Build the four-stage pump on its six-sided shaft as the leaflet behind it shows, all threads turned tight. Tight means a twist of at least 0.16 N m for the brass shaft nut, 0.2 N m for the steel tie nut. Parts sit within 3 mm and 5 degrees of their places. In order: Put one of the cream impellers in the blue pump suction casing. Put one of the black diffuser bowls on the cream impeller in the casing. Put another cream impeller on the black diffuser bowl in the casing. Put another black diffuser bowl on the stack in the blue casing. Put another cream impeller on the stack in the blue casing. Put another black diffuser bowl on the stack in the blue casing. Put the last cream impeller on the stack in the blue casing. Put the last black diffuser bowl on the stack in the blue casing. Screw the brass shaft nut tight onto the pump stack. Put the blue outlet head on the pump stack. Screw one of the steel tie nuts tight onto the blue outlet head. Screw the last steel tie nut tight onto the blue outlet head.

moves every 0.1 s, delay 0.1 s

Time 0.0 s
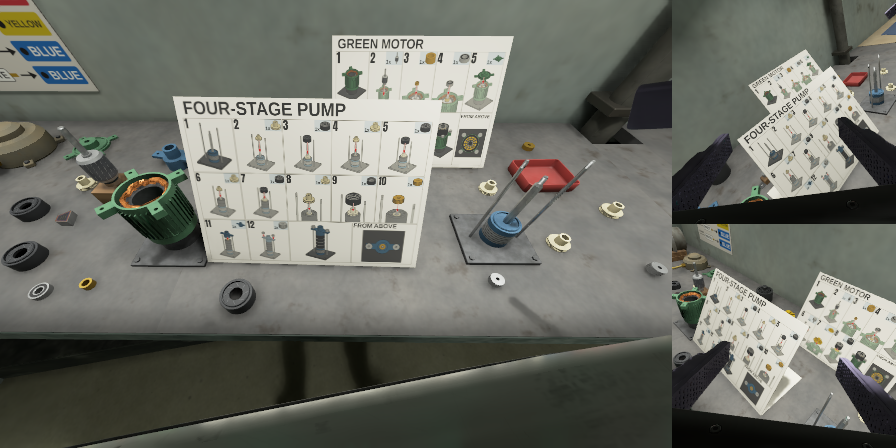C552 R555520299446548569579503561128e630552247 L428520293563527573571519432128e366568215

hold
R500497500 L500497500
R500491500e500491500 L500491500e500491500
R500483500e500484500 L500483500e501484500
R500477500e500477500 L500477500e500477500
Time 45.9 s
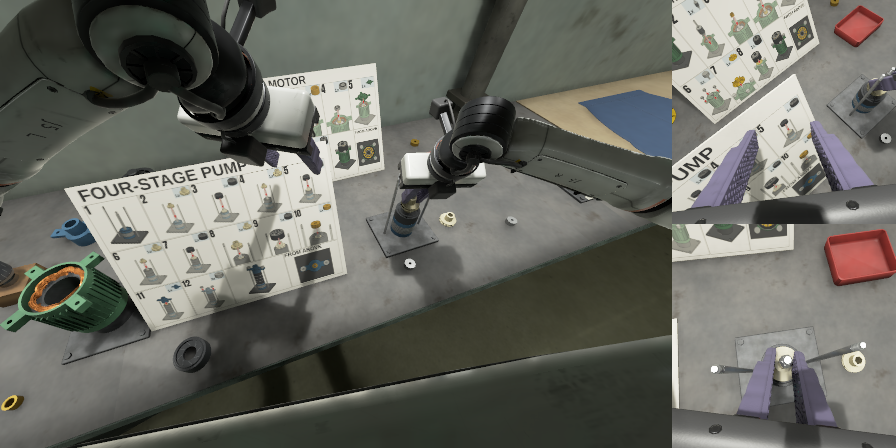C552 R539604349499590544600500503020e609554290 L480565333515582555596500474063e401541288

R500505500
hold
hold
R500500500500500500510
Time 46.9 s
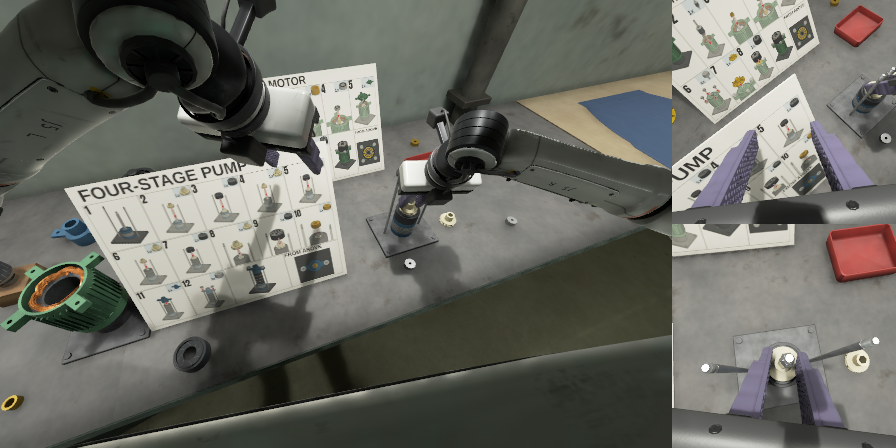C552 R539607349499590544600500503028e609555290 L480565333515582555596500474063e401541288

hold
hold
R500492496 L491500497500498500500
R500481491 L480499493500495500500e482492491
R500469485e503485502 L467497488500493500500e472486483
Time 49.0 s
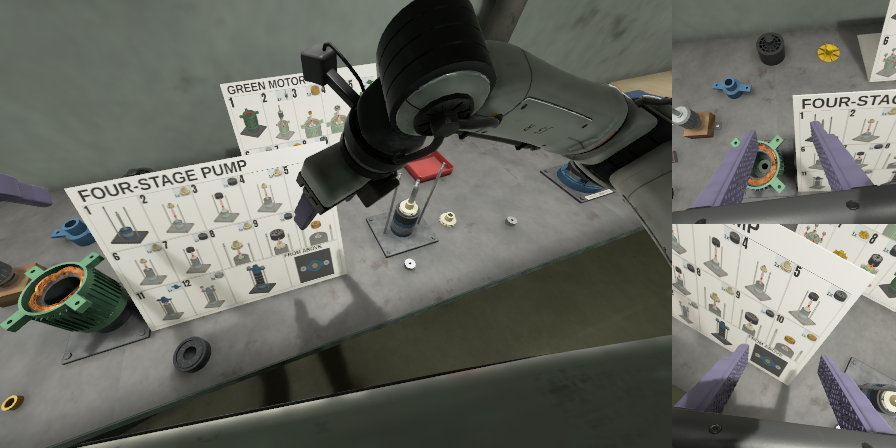C552 R488577318469589534574500567084e578542311 L390558303478582553592499540063e358533217

R459514479501481501500 L447496481500489500500e506498462
R461515478500481501500e475508503 L447496481500489500500
R464517478500481502500e479509501 L447495481500488500500
R466518477500481502500 L447495480500488501500
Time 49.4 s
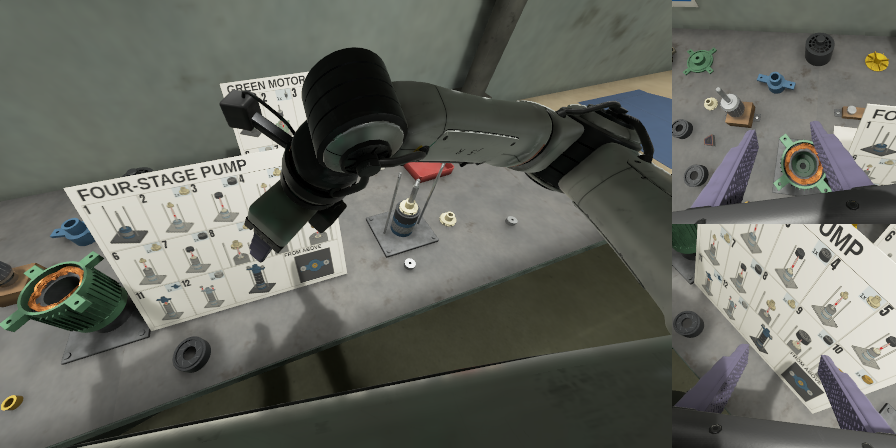C552 R470583308460588525552500585084e565546313 L367556295469582548584499555063e361532199

R466520476500481502500 L448495481500488501500
R466523475500481502500 L450496482500488501500
R468525474500481501500 L454496483500490501500
R469526474500481501500 L464497486500492501500e502502494
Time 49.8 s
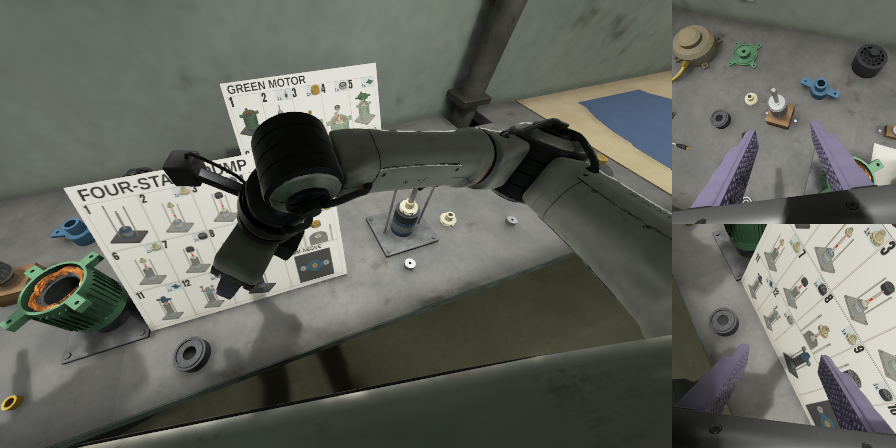C552 R454592298453587512525500597084e556551313 L344554287461582542572499569063e364531191

R469526473500482502500 L476498491500494500500
R470527473500482502500 L488498496
R471528473500481502500 L497499499500499501500
R472527474500482501500 L500500500
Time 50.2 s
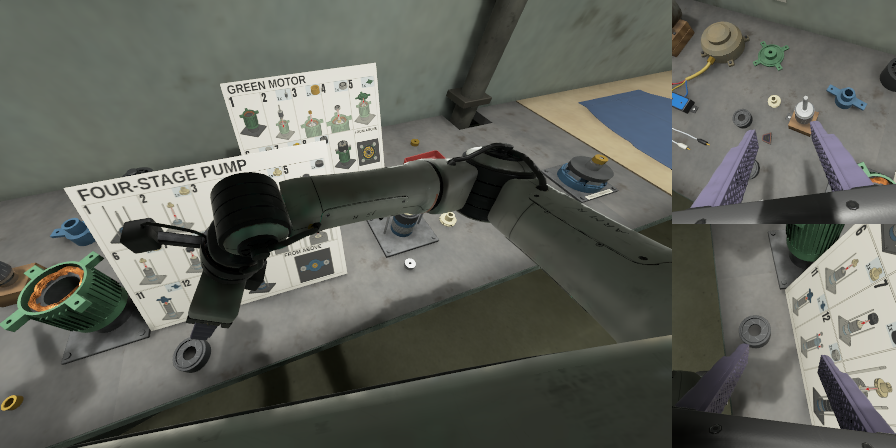C552 R441604286450587498497501600084e545558311 L332553283458582538566499575063e364531190

R474524476500484501500
R480518481500487501500
R486513487500491501500
R493506494
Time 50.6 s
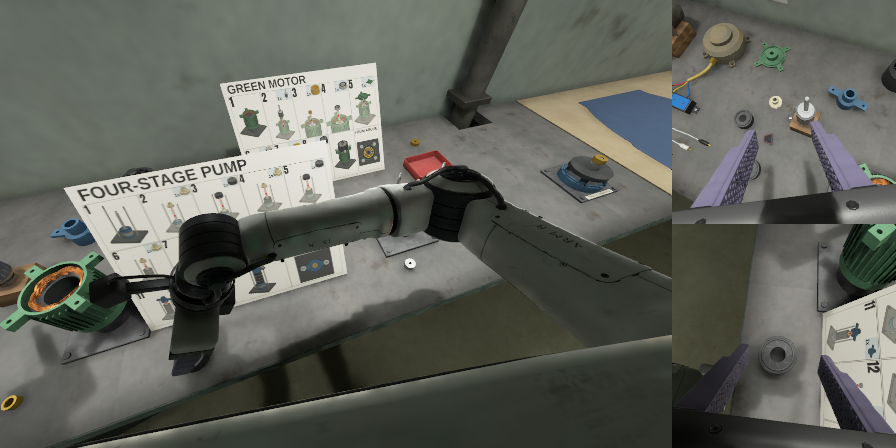C552 R429615276451586486472500596084e534562307 L332553283457582538566500575063e364531190

hold
hold
R500508500
R499516499
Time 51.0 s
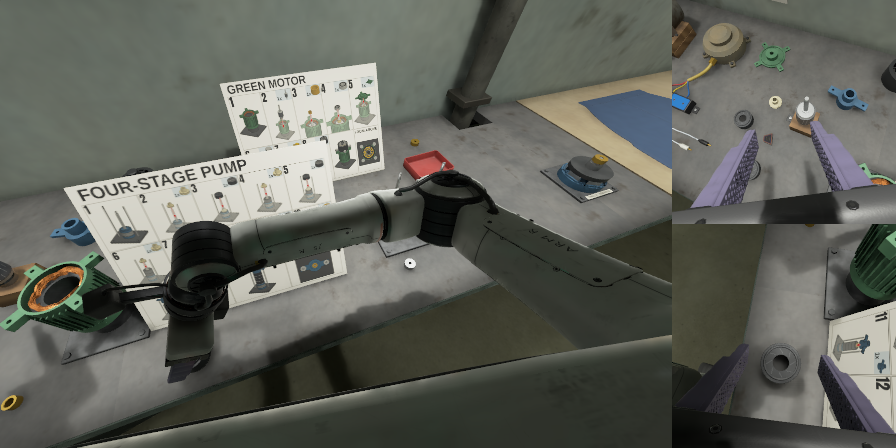C552 R428616274451586484469500595084e532563306 L332553283457582538566500575063e364531190

R498521498
R498523498500499501500
R499520499
R500514501
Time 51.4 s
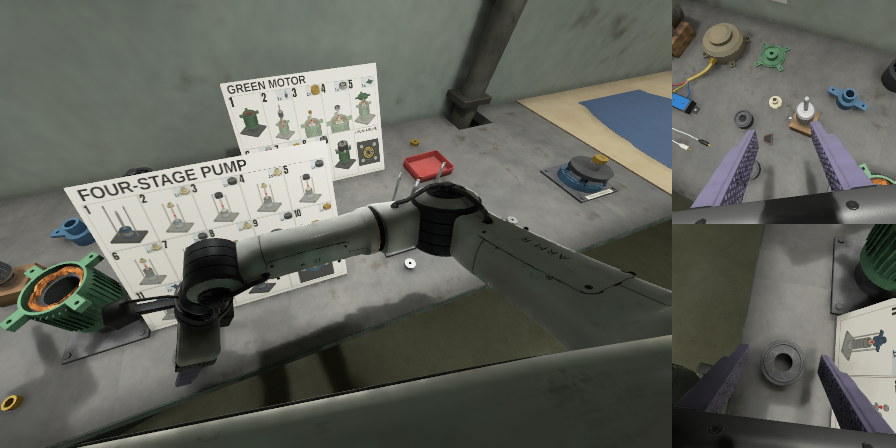C552 R427625273451586483468500595084e532567304 L332553283457582538566500575063e364531190

R500507500
hold
hold
R500500500500500500460
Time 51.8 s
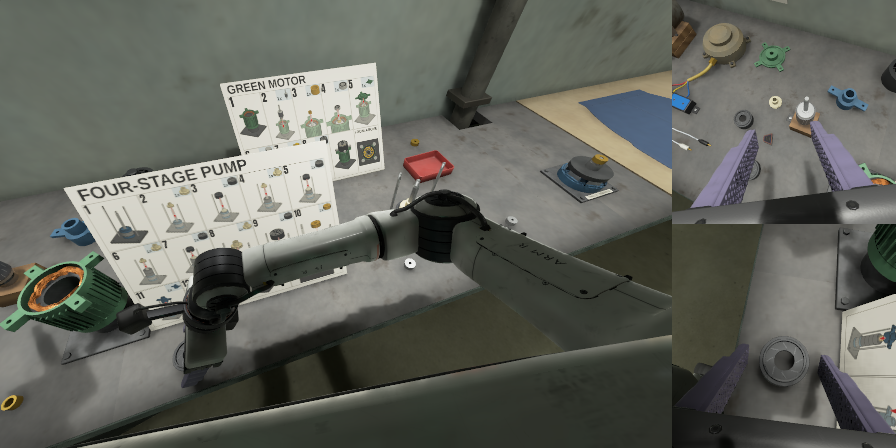C552 R427629274451585483468500595084e533569303 L332553283457582538566500575063e364531190

R500500500500500500460
R500500500500500500460
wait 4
R500500500500500500460
R500500500500500500490
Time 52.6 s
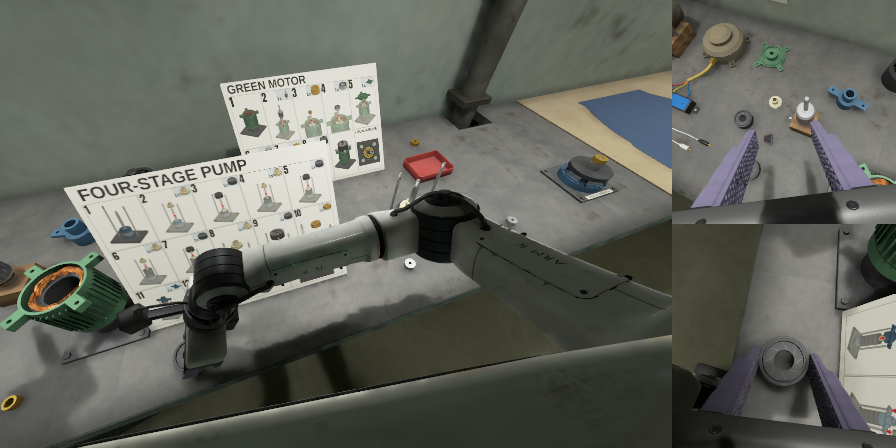C552 R427629274451585483468500595057e533569303 L332553283457582538566500575063e364531190

R500500500500500500490
R500500500500500500490
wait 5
R501491501
R502480502500501500500
R506468506500503500500
R511461511500505500500
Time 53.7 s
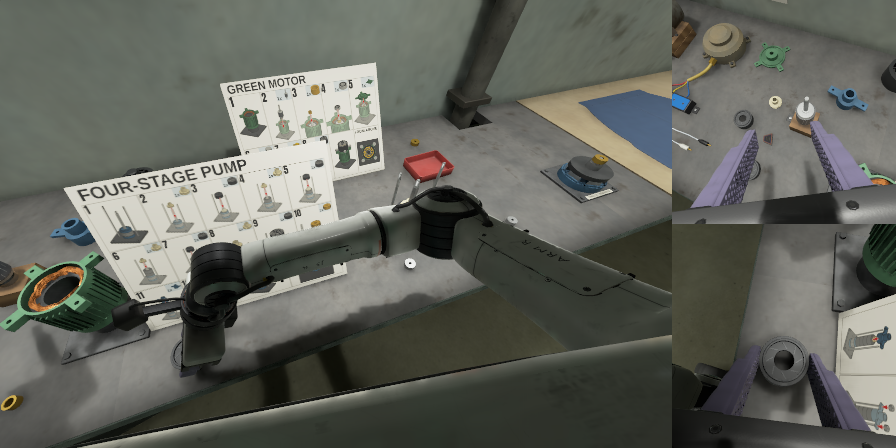C552 R427626274451585484468500595057e533567304 L332553283457582538566500575063e364531190

R519460519500510500500
R527463525499515499500
R531465529499517500500
R532467530500517500500
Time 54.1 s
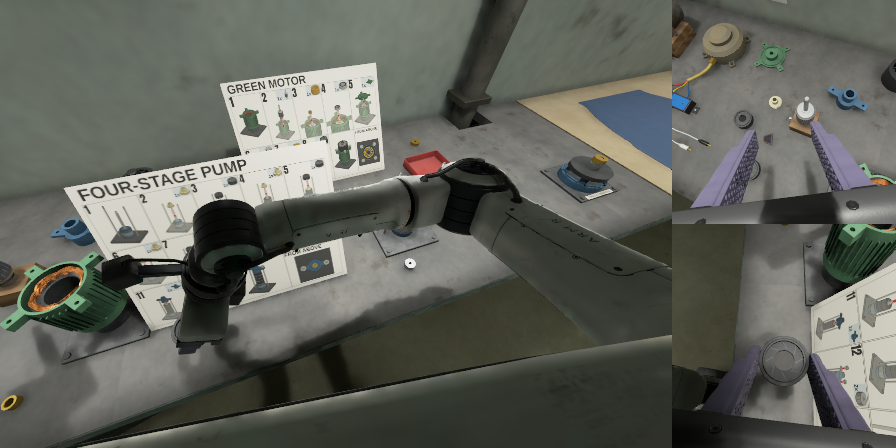C552 R434609280449585490480500598057e541560310 L332553283457582538566500575063e364531190

R532468530500517499500
R532468530500518499500
R534469531500518499500
R536470531500518499500
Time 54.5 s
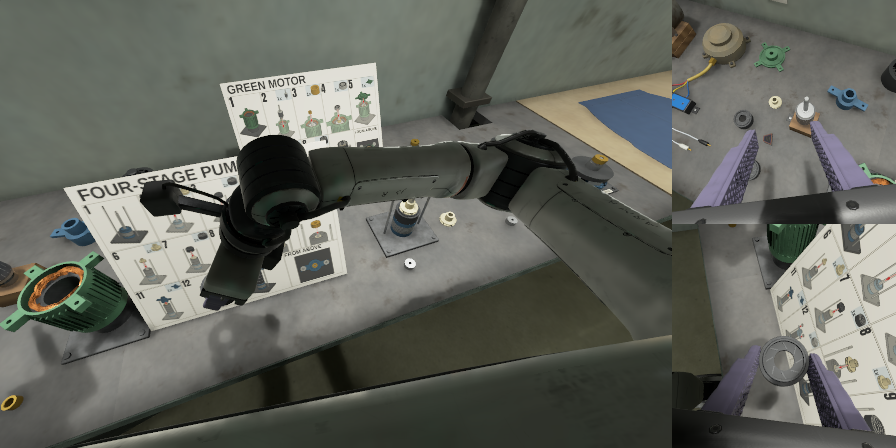C552 R450593295448585505510500600057e555552313 L332553283457582538566500575063e364531190

R538473530500518500500
R540475529500518500500
R543478528500518499500
R545480528500518499500
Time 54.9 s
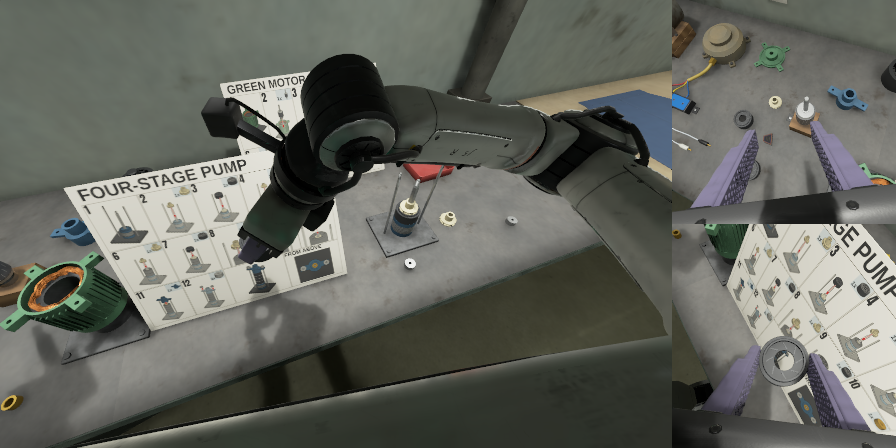C552 R467581308451585519536500593057e569546313 L332553283457582538566500575063e364531190

R547484527500519499500
R548486526500519500500
R549489524500518500500
R551492523500518499500e537492483
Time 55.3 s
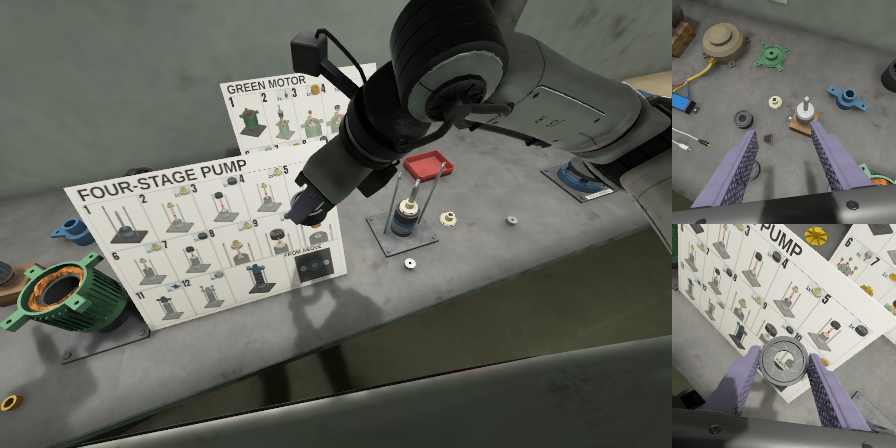C552 R487573319458585532561500579057e585541309 L332553283457582538566500575063e364531190

R552496522499518499500e536494480
R553498520500518499500e536496477
R553499520500518499500
R553500519500517500500
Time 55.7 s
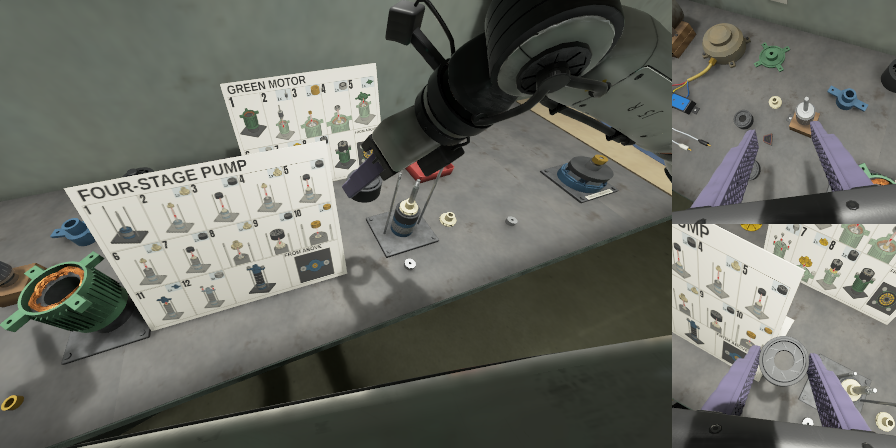C552 R510571328469585542580500560057e601540299 L332553283457582538566500575063e364531189

R551500518500516500500
R547500516500515499500
R536500512500512499500
R524500508500508499500
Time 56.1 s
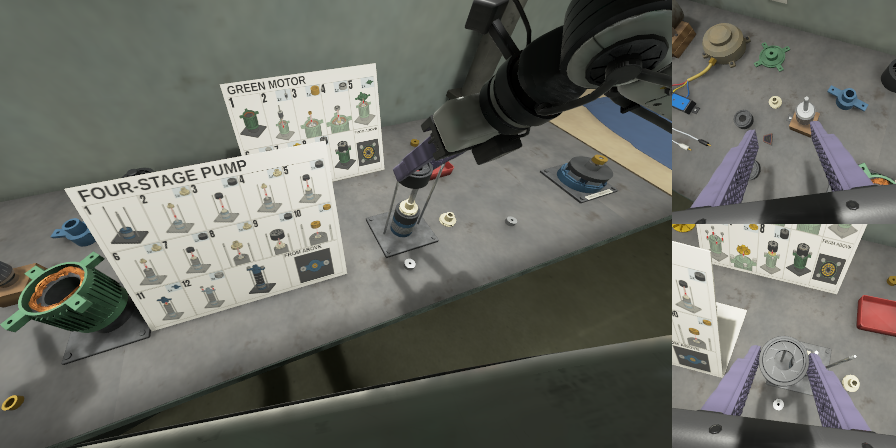C552 R532571336480586548592500539057e614539287 L332553283457582538566500575063e364531189

R513500505500505499500
hold
hold
hold
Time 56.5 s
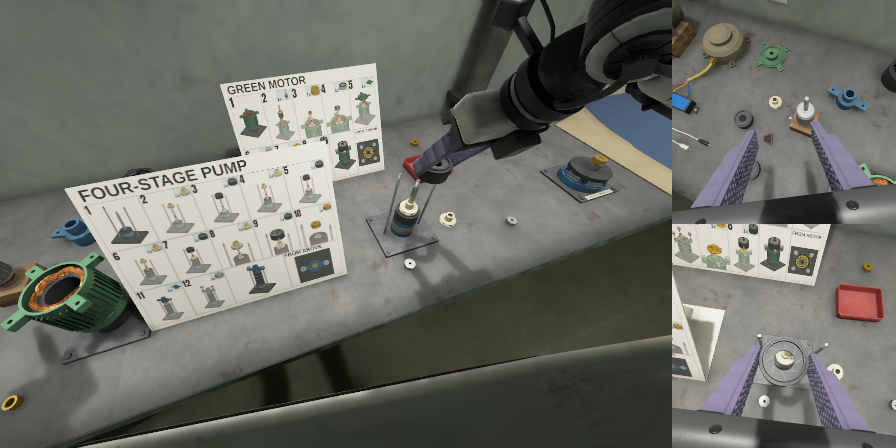C552 R539571338485586549595500531057e617539284 L332553283457582538566500575063e364531189

hold
R499502507501499501500
R499506516
R500515523
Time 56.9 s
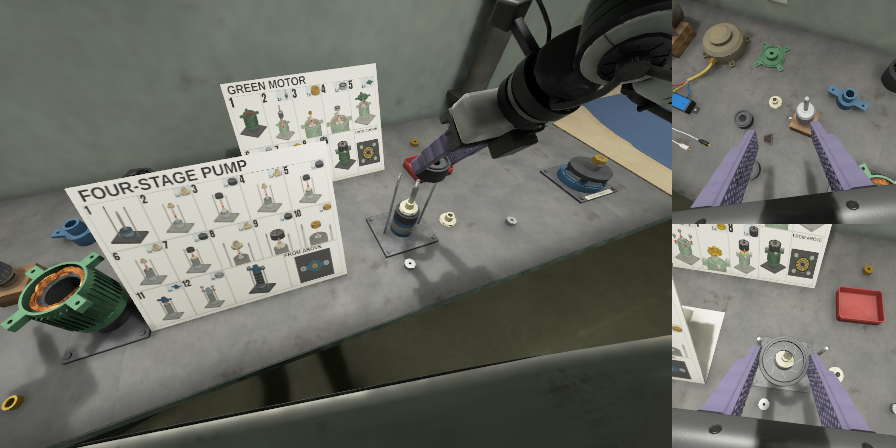C552 R539571340484585550595500531057e617539284 L332553283457582538566500575063e364531190

R500522524
R500531515
R500538505
R500541500
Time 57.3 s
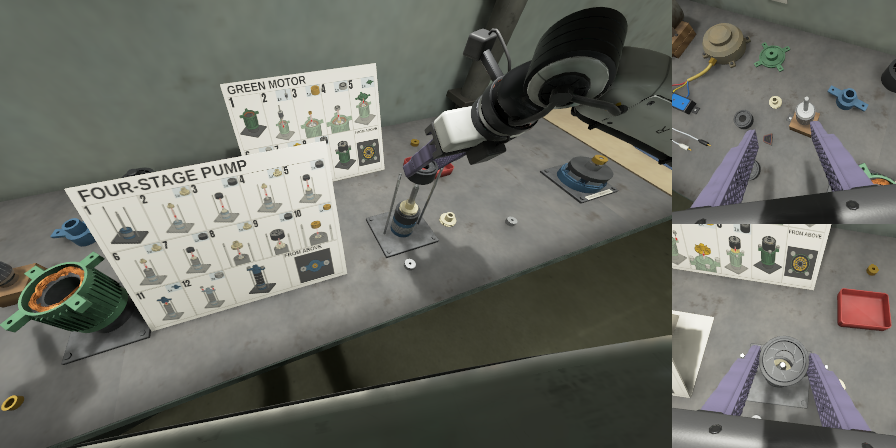C552 R539583348484585549595500532057e616543285 L332553283457582538566500575063e364531189

R500540499e505509492
R500536500
R499529500
R499522500
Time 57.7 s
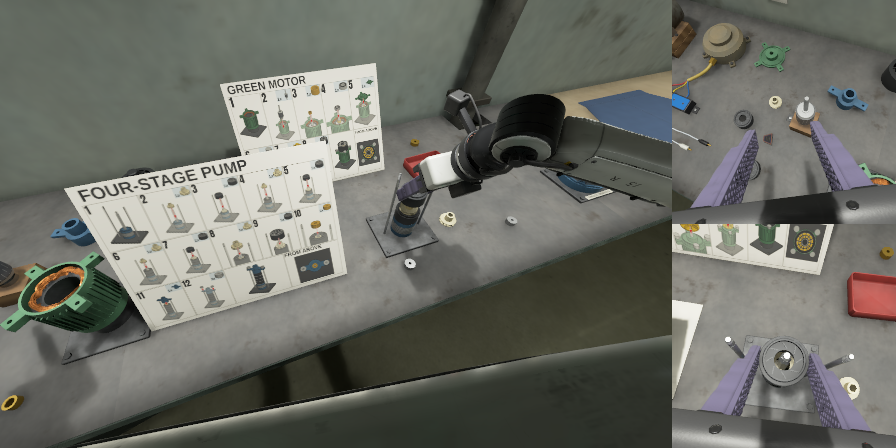C552 R539598348484585550595500532057e617548282 L332553283457582538566500575063e364531189

R500517499
R500513499
R500509500
R500505500
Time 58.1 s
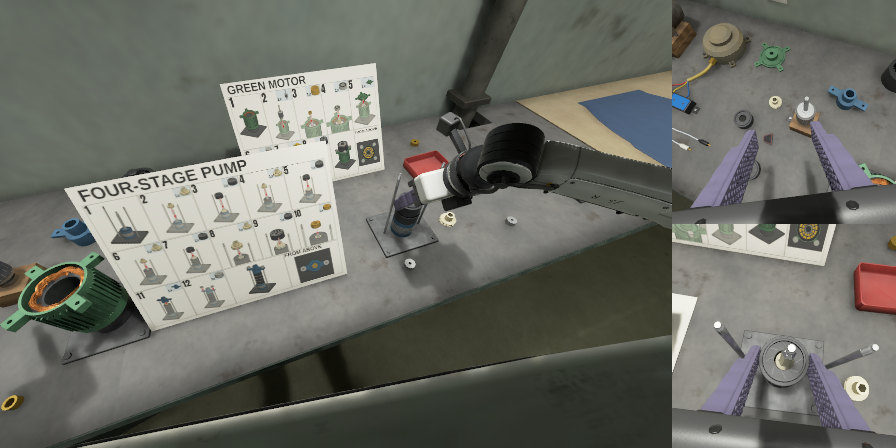C552 R539606348484585550595500532057e617551281 L332553283457582538566500575063e364531190

hold
hold
R500501500500500500510
R500500500500500500506
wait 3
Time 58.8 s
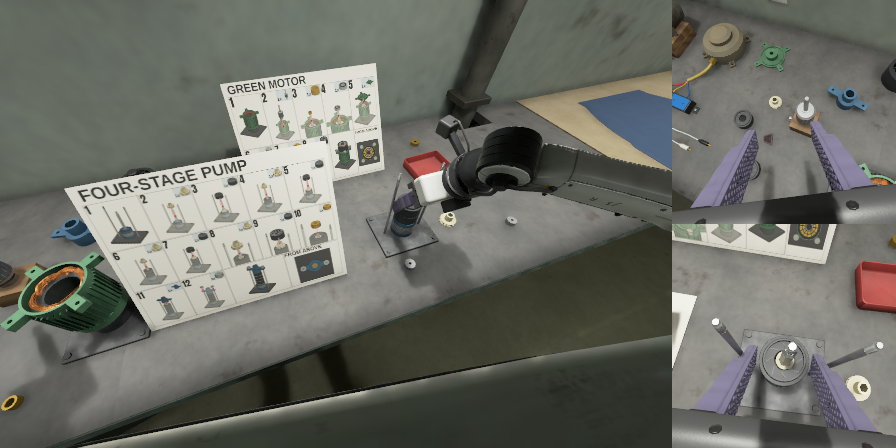C552 R539607348483585550595500532066e617551281 L332553283457582538566500575063e364531189

hold
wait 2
R501493496
R504485491500500500475
R508478484
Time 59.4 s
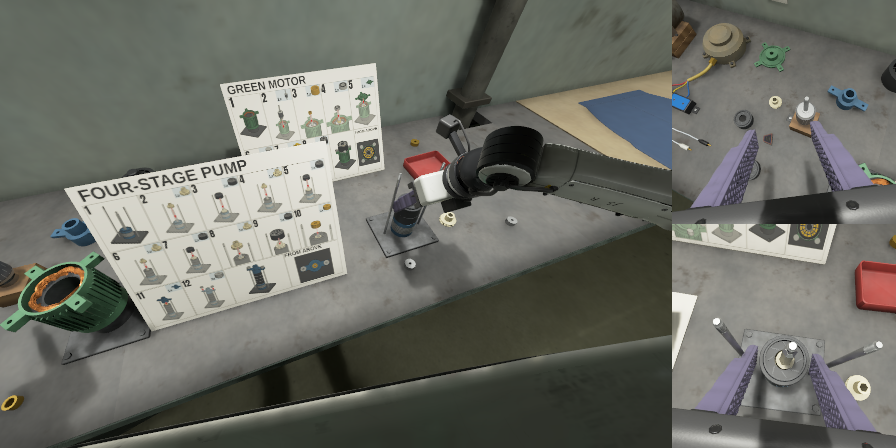C552 R539606348483585550595500532063e617551281 L332553283457582538566500575063e364531189

R514477479
R524492476
R533510479
R536521493
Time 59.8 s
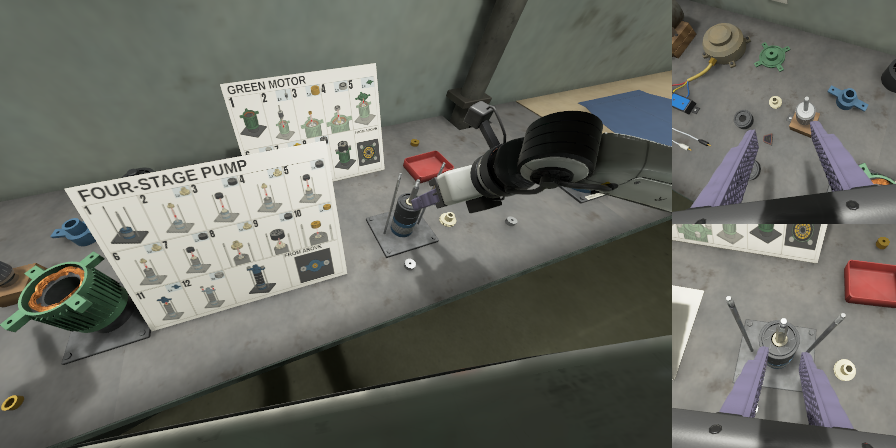C552 R545598339484585550595500532038e624545272 L332553283457582538566500575063e364531189

R536525510
R534525524499500500500
R530522531
R526518533
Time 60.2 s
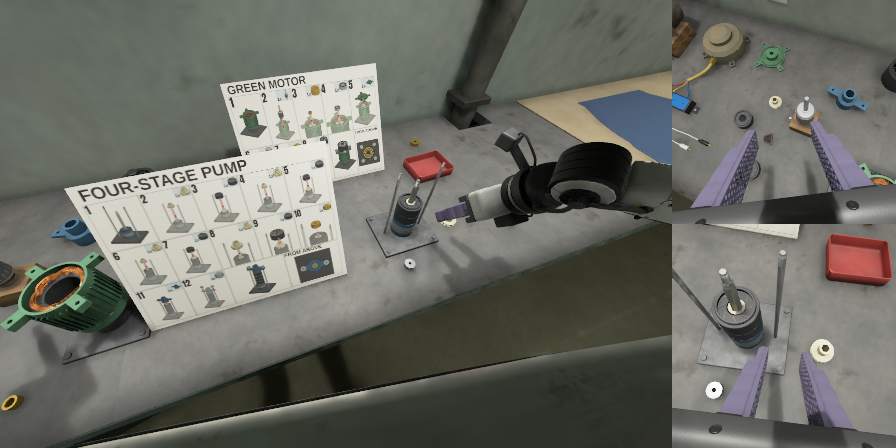C552 R561608342483585549595500532038e629541260 L332553283457582538566500575063e364531190

R522515531
R516512524500500500500
R511508517
R506503509
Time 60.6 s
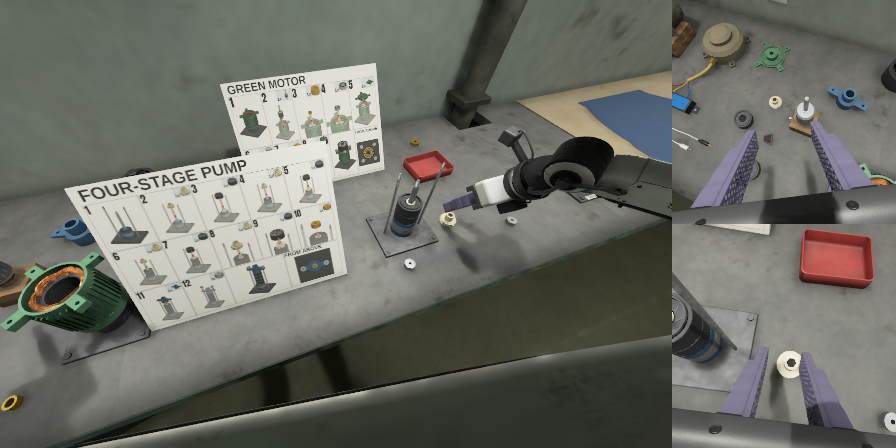C552 R570615354483586549595501532038e628544264 L332553283457582538566500575063e364531189

hold
hold
hold
R500508500500501499500
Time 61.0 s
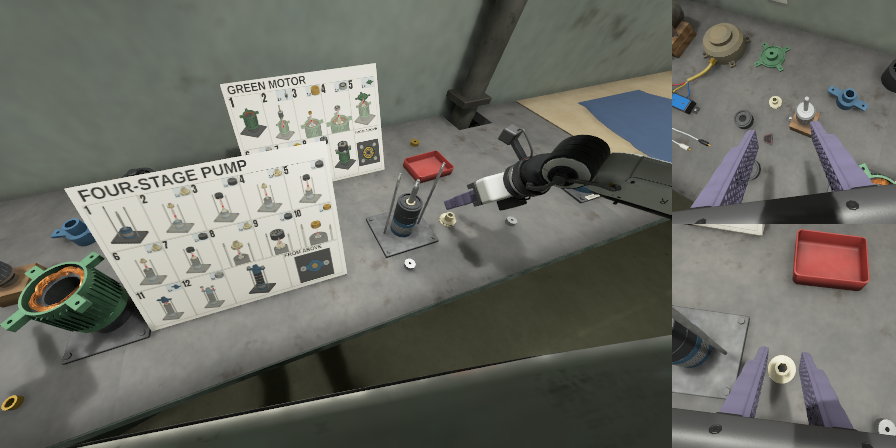C552 R572616357483586549595501532038e627544265 L332553283457582538566500575063e364531190

R501516500500502499500
R501522500500502500500
R501524499500502500500
R501520499
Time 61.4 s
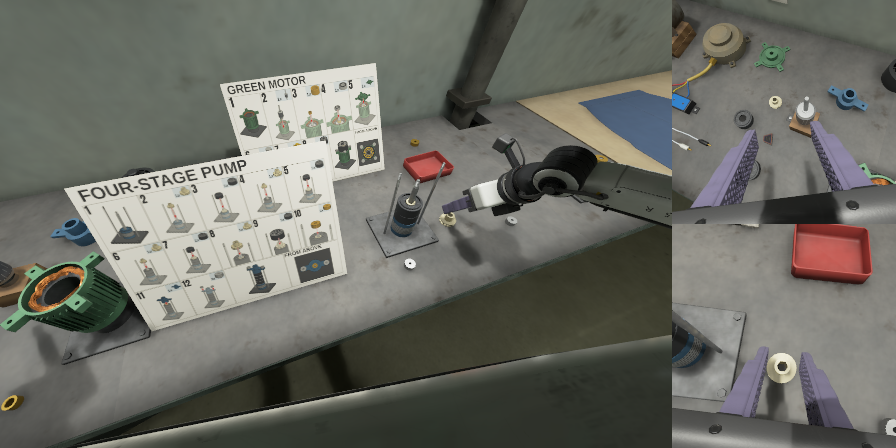C552 R573622357485586549595500530038e627546266 L332553283457582538566500575063e364531190

R500514500
R500507500
hold
R500500500
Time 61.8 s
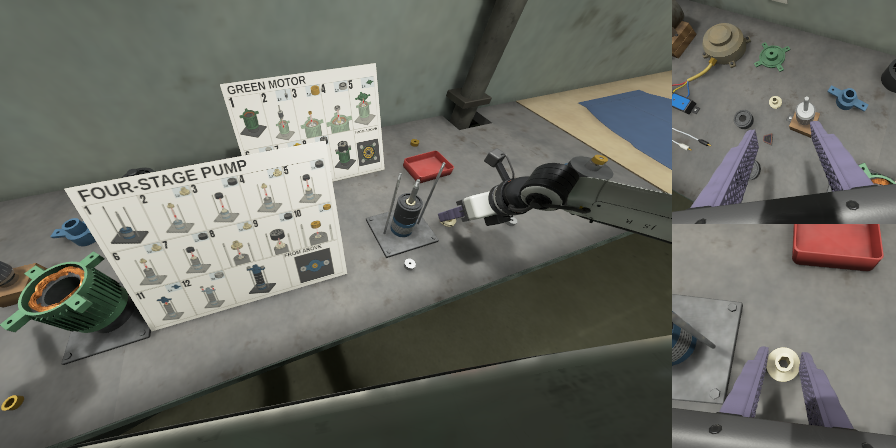C552 R573629357485586549596500529038e626548266 L332553283457582538566500575063e364531189

R500500500500500500462
hold
R500500500
hold
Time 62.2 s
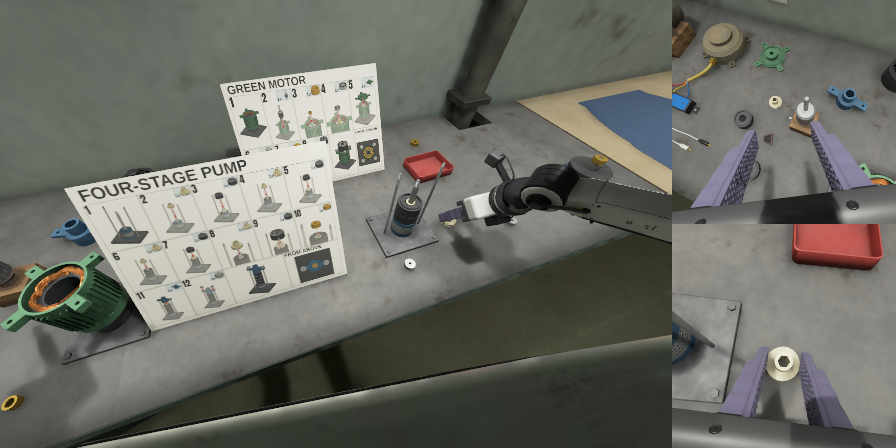C552 R573629357485586549596500529030e626548266 L332553283457582538566500575063e364531190

hold
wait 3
R500491500
R499481499
R497471495
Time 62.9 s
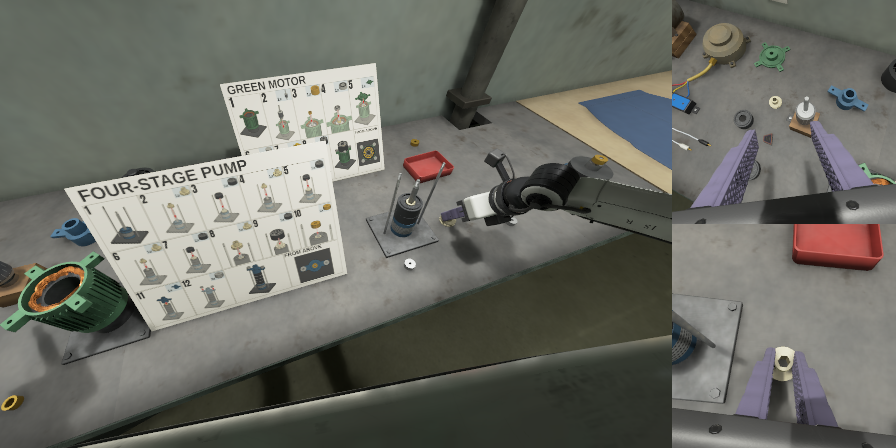C552 R573628357485586549596500529021e626548266 L332553283457582538566500575063e364531189

R493464489
R487461481
R481463474
R478465471
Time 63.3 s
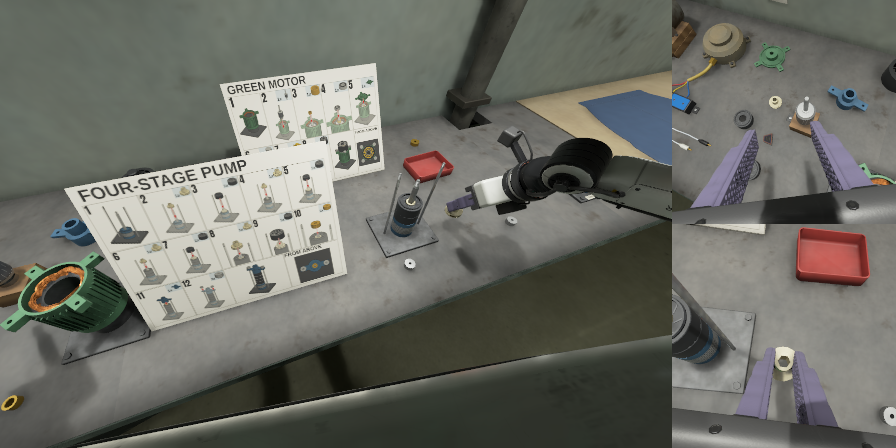C552 R569612352485586550596500529021e628543263 L332553283457582538566500575063e364531190

R477466472
R474464479
R472461487e493500519
R471460496e489499529
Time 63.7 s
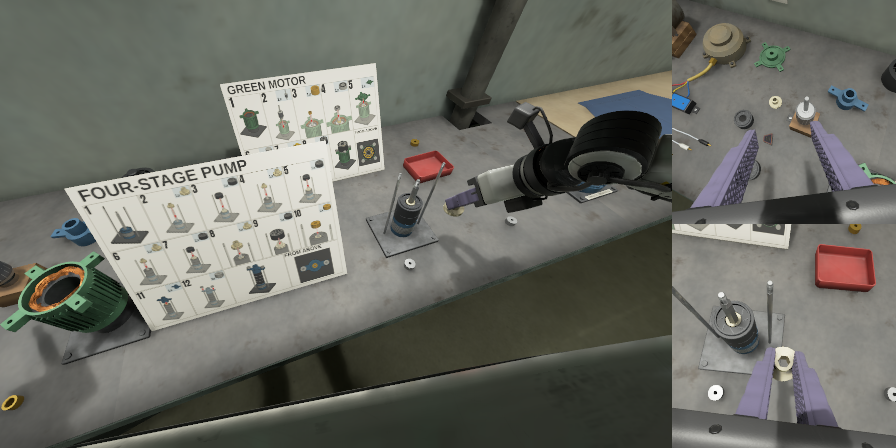C552 R559597341486585550596500529021e629540262 L332553283457582538566500575063e364531190

R472460503e483501536
R473462508
R476466511
R482474511500499500500
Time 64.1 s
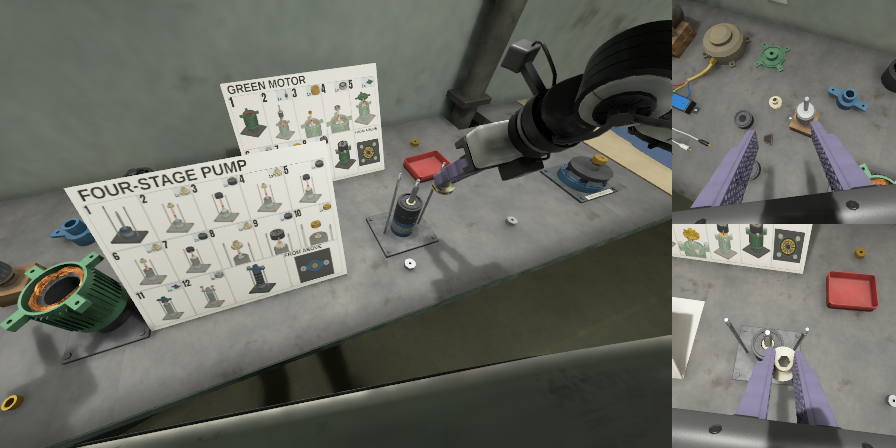C552 R547579341485586549596500529021e622540276 L332553283457582538566500575063e364531190

R488482508
R494491504
R498497501
hold
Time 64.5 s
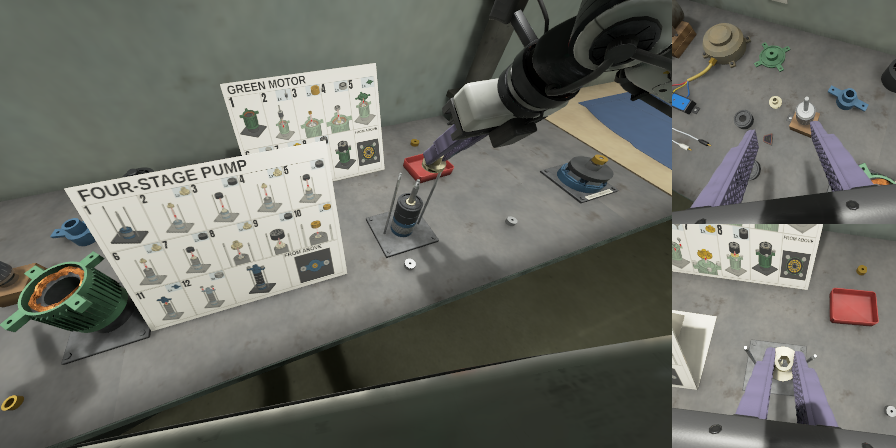C552 R541571344485586549596500530021e616539285 L332553283457582538566500575063e364531190

hold
R498506505
R496514509500501500500
R495521510
R495525509501501500500
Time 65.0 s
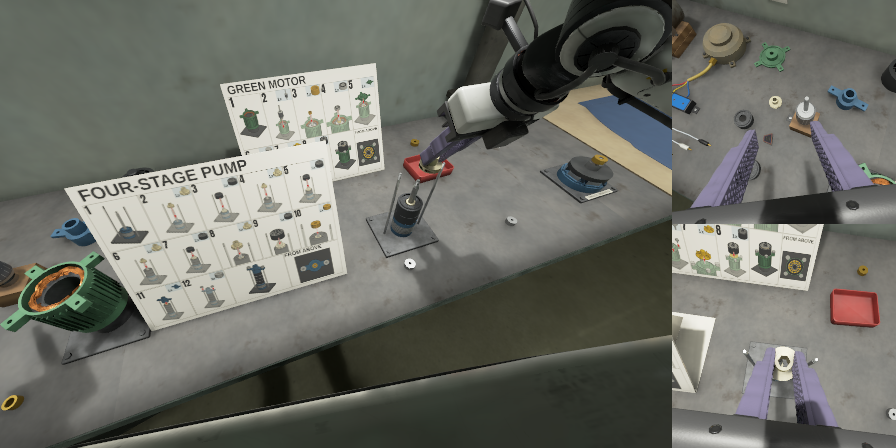C552 R540573346485586549596500529021e615541286 L332553283457582538566500575063e364531190

R497526506
R499525502
R500520500
R500515500
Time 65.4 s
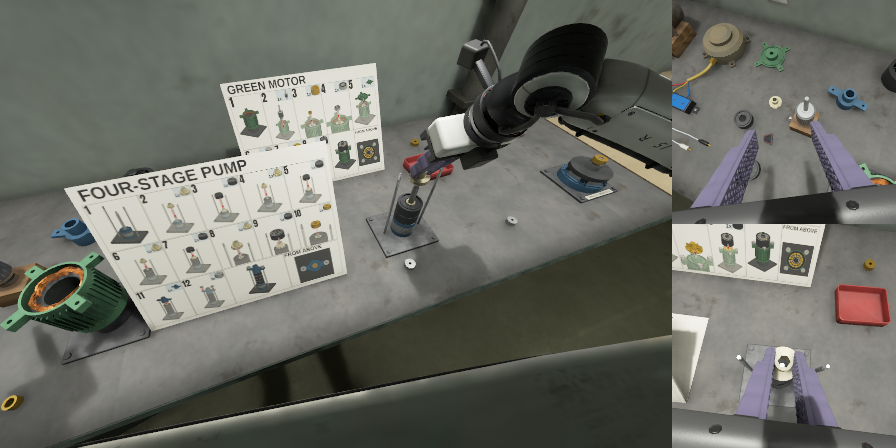C552 R539583349486586550596499528021e615545286 L332553283457582538566500575063e364531190

R500512500
R500510500
R500507500
hold
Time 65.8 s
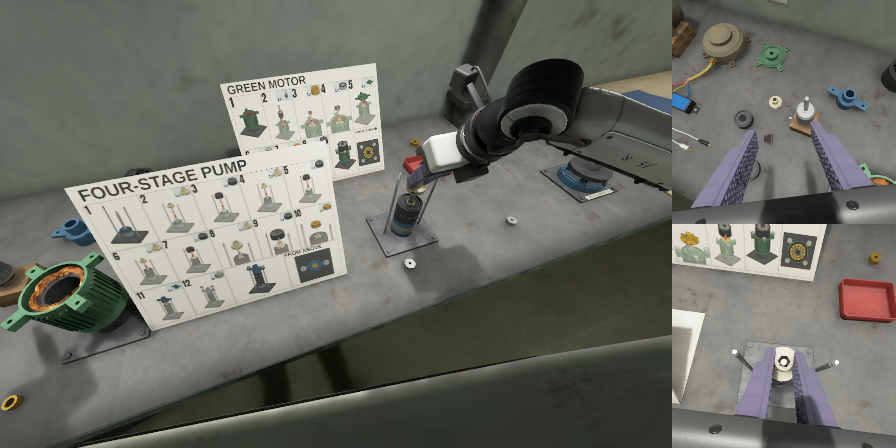C552 R539590349486586550596499528021e616547285 L332553283457582538566500575063e364531190

hold
R500506500
R500513500
R500517500
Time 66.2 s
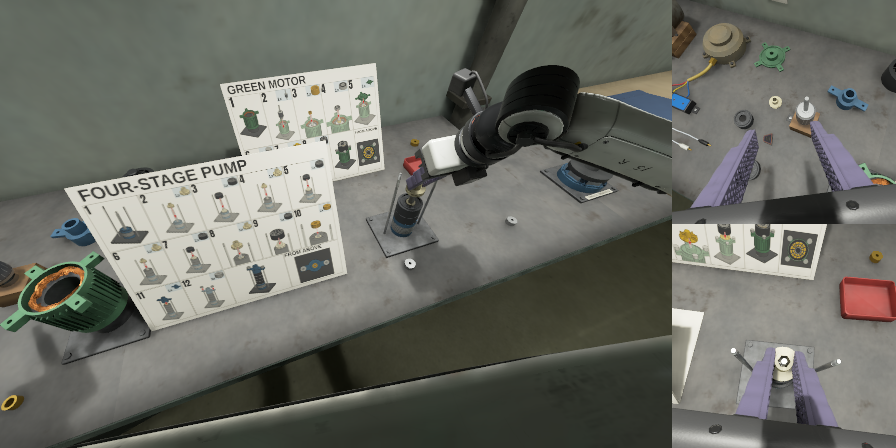C552 R539592349486586550596499528021e616547284 L332553283457582538566500575063e364531190

R500518501
R500515500
R500510501
R500505500
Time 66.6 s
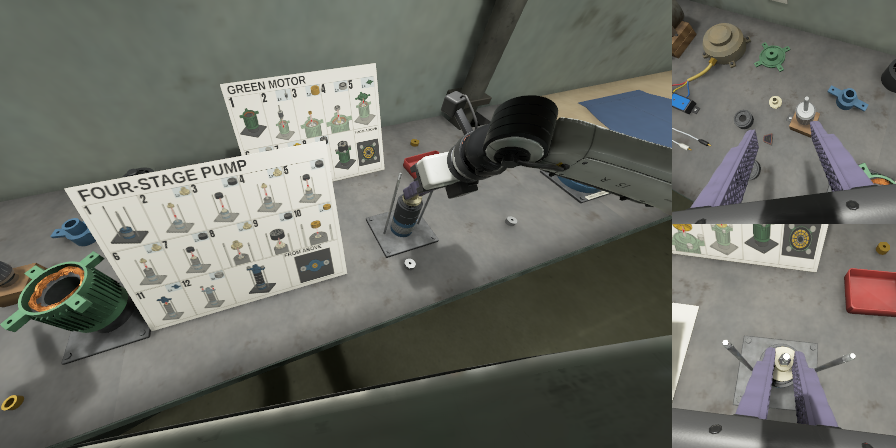C552 R539599349486586550596499528021e616550283 L332553283457582538566500575063e364531190

hold
hold
R499502500
R498501500e499497502
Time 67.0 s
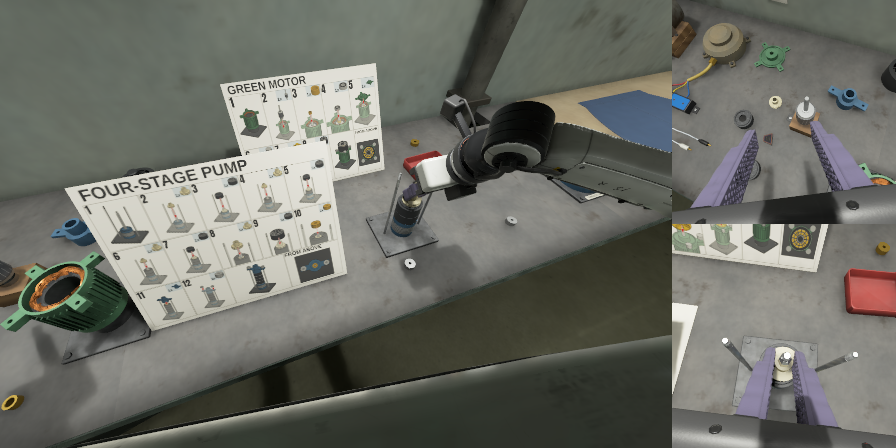C552 R539599349486585550596499528021e616550283 L332553283457582538566500575063e364531190

hold
hold
R499502501
R499503501
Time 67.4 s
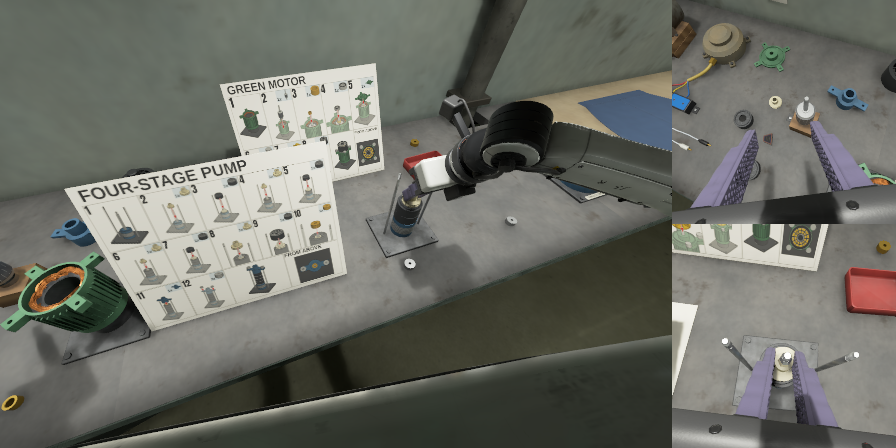C552 R539600349486586550596499528021e616549283 L332553283457582538566500575063e364531190

hold
hold
R499501500500500500510
R499500500500500500507
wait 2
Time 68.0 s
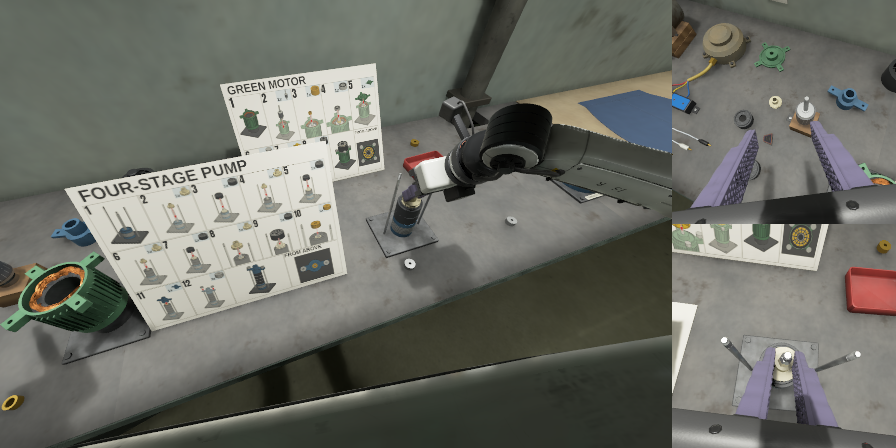C552 R539600349486585550596499528021e616549283 L332553283457582538566500575063e364531190

hold
hold
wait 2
R501492496 L498507497500498500521
R504482490 L495516494500496499500
